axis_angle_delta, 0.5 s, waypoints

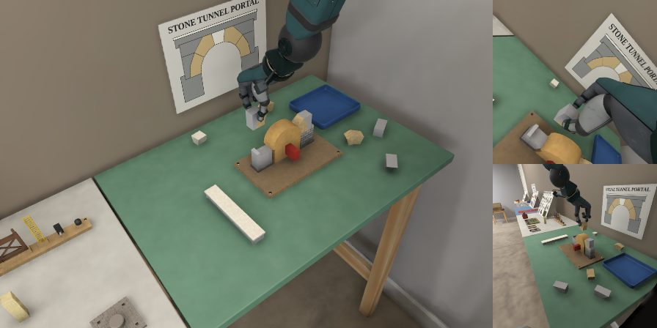R 551 -335 138, 1 -1 -100, 81 -59 2, 11, tips 15 27 124, 15 62 125, 6 44 69. Base. Camera 360 356 655, 22 -69 -69, -97 -25 -5

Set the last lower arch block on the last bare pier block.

position: -2.4 3.5 -2.2; rotation: 0.42 0.36 0.83 1.5; gripper: 0.0; thumb: 0.0 0.5 -0.1; index: 0.1 -0.4 -0.1; middle: 0.0 0.0 -0.1
base: 0.0 0.0 0.0
